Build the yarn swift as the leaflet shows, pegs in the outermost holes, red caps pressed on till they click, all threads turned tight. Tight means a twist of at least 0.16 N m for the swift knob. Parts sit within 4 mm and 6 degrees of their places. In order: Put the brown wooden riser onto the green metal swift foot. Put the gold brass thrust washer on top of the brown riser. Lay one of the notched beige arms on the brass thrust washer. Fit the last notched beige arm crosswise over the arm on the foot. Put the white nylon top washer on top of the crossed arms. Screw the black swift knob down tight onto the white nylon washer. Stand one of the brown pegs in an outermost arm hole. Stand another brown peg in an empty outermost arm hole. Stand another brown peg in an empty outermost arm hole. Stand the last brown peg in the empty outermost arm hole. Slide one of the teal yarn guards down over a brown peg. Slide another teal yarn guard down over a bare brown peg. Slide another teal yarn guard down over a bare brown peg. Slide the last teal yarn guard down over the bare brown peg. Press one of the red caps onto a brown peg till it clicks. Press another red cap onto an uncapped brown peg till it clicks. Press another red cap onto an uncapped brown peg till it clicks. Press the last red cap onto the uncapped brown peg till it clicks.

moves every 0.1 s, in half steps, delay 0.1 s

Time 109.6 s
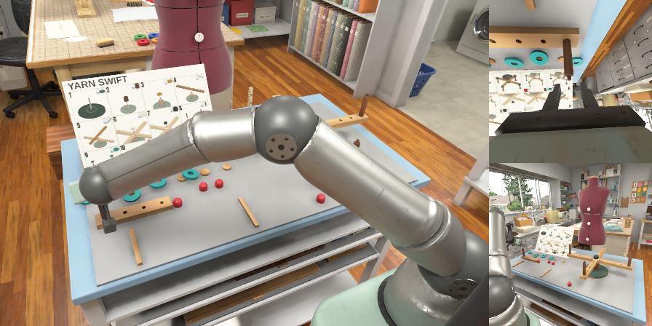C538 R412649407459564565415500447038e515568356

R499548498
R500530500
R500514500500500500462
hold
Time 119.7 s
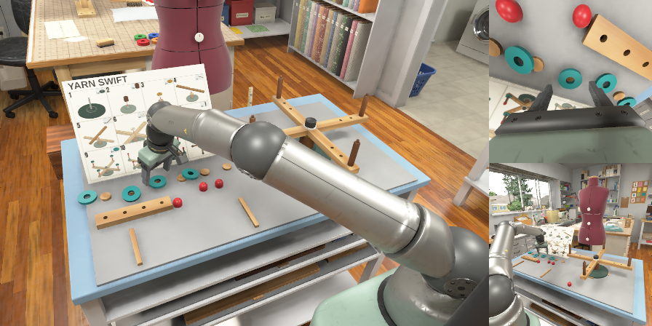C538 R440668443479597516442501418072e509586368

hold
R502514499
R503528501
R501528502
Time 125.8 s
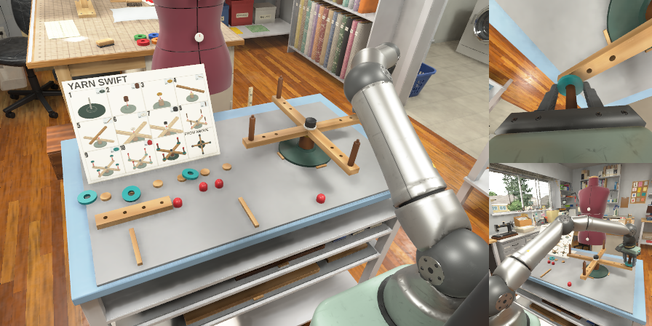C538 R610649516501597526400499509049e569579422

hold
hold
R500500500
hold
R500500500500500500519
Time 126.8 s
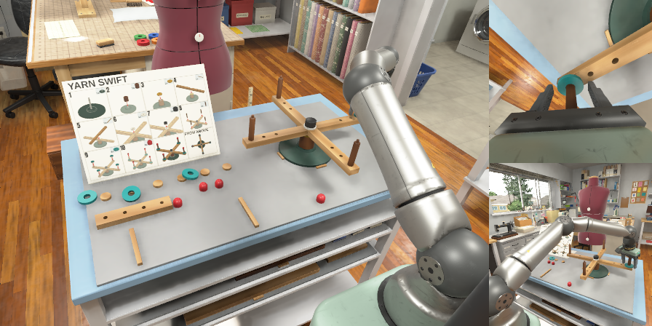C538 R610650516501597526400499509068e568580422

R500452500500494500500
R497436499501488502500
R492426497501482502500
R477408492501474502500
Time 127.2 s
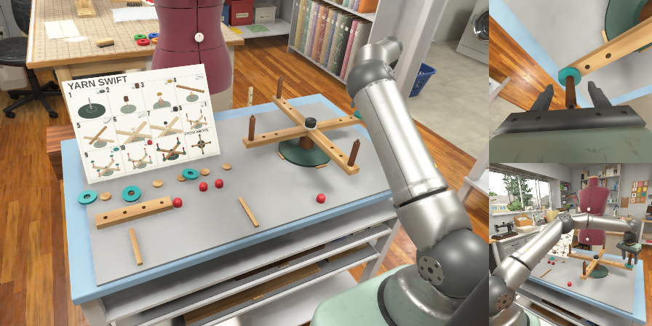C538 R610641516500597526400499504068e570576420

R460396486501466504500
R434404474502460506500
R413422465502458506504
R395448457501460504500
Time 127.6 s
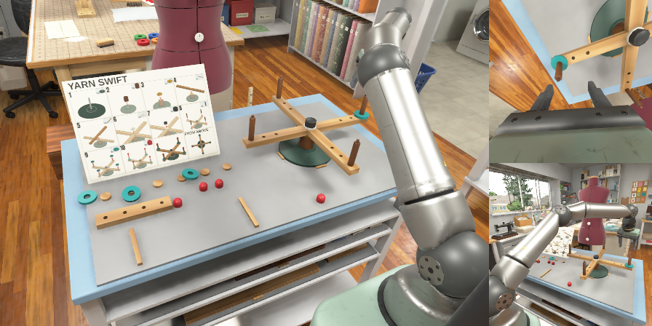C538 R601620513491596526402496479068e571566414

R387472454501464504500e460454447
R383492454501468504500e459460445
R382502452501470504500
R382508452500470504500
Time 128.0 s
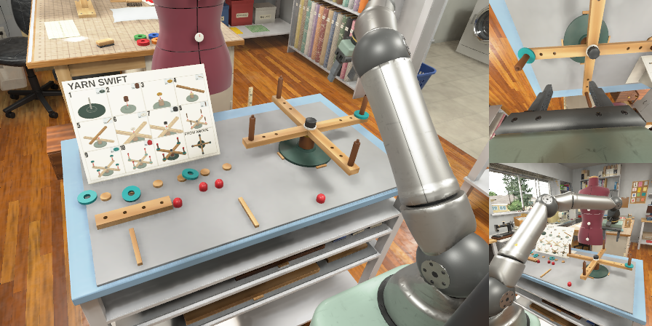C538 R576612503481595524412494453072e562555402

R384510451500470504500
R384510451501470504500
R381510450501470504500
R384508451501472502500
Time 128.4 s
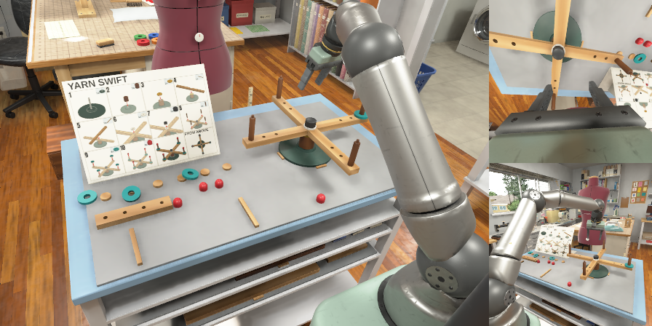C538 R550614492473594519426492433072e553550391

R384510451501472502500
R384510451501470504500
R384508451501472504500
R384510451501472504500
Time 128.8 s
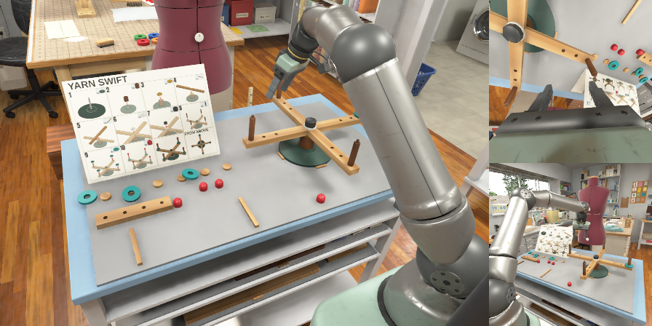C538 R524617481467594513443492418072e547549383

R384510451500470504500
R384512451500470504500
R386518450501470504500
R389532451501468504500
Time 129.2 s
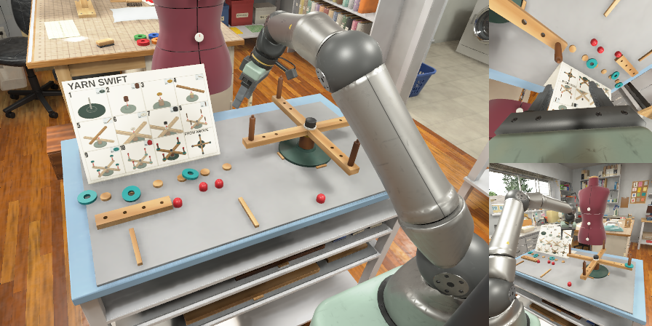C538 R498619470463593506463491408072e540551379

R396546455502464506500
R407568459502462506500
R421584462502462506500
R440602474502462506500e475548529
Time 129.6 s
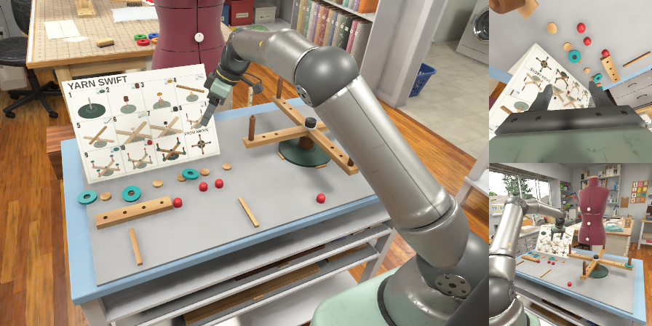C538 R475629459459591497490492401072e532558379

R460612481502464506500
R479618489501468504500
R491612493501472504500
R499592496501478504500
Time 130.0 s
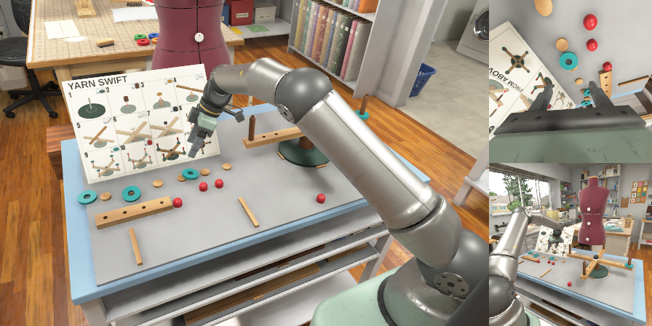C538 R465654455459590486517493402072e527570386

R500564500501484502500
R499532498
hold
R502500499
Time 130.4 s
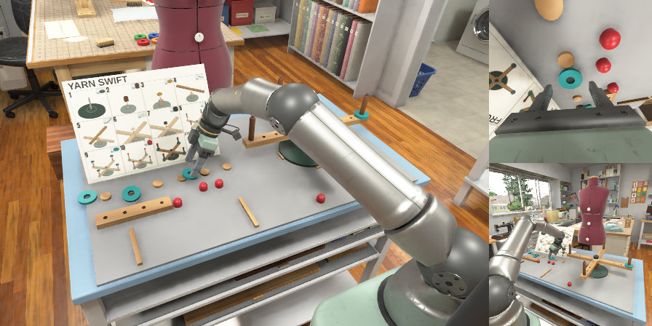C538 R464669454460590481530494405072e525579391

hold
R500502500
R497514499
R495526498
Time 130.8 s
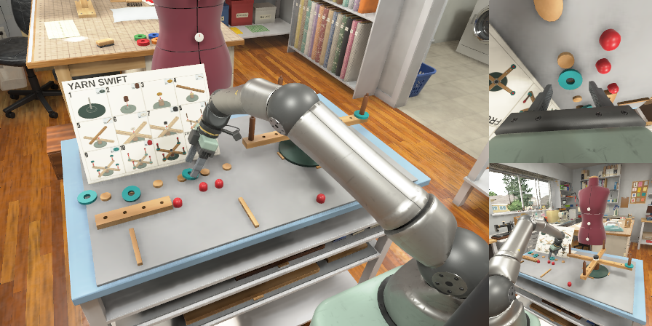C538 R464669454459590482530494405072e525579391

R497524497
R497516497501500502460
R497508499501500502460
R500502500500500500460
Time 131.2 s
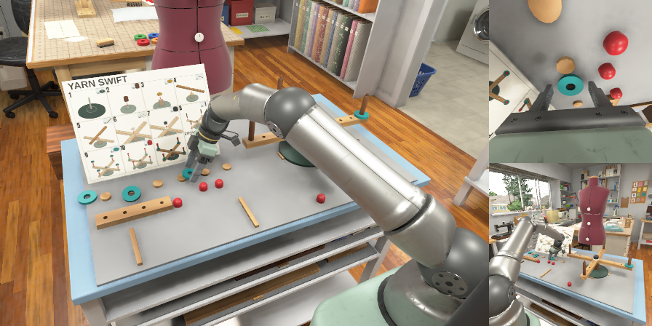C538 R463674453459589482530494405055e524581392

R500502500500500500490
R500498500500500500490
R500478500502500499490
R500454500501502497500
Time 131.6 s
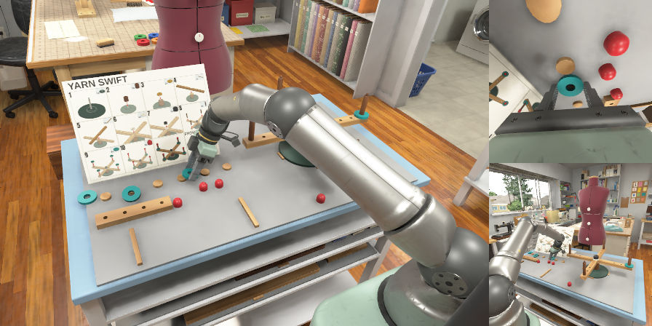C538 R463673453459589482530494405050e524581392

R503430501501506497500
R509416505500508496500
R521398509502512493500
R532388515503514492500
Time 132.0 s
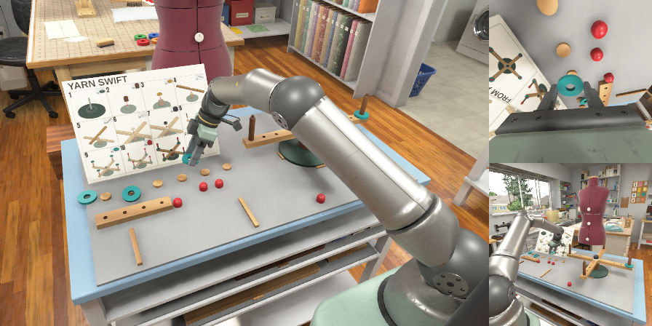C538 R466654455461591486523495403050e526571386

R551390521503516492500
R569402527503516492500
R584422534502514493500
R590438538502514493500
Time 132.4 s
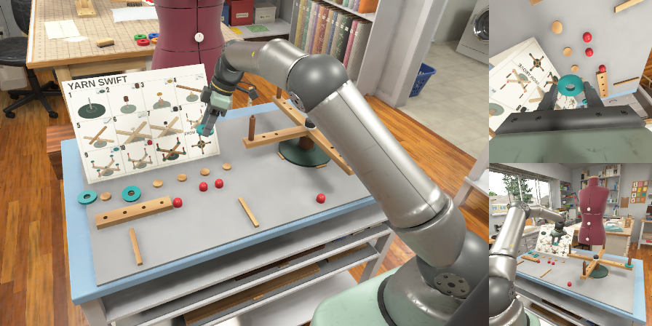C538 R478633459464593492512496401050e531561382

R580458533502512495500
R569474527502508495500
R574480531502508495500e530482510
R589482536502510495500
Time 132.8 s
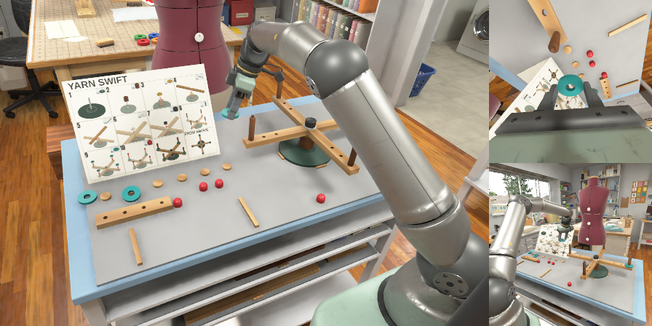C538 R495625466468595496504497400050e538555382

R602486542502512493500
R602496542503514492500
R579514531502514493500
R549526520502510495500
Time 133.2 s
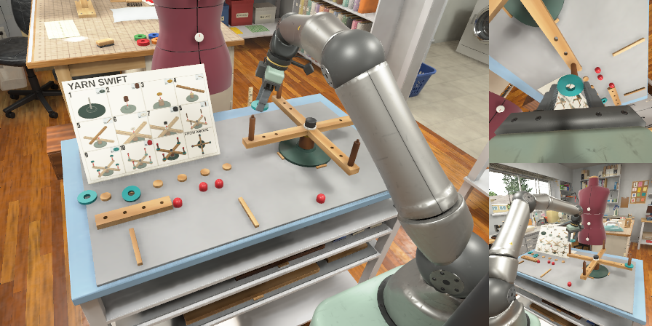C538 R517623475472596501494499400050e544552386

R521522511
R507506502
hold
hold
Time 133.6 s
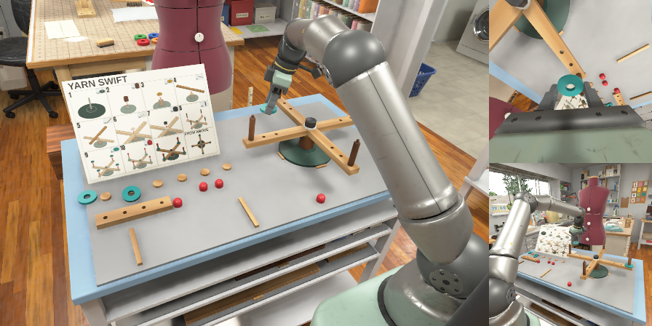C538 R522626477474597503491500400050e545553387

B500501500
B500509500
B500522500
B500532500
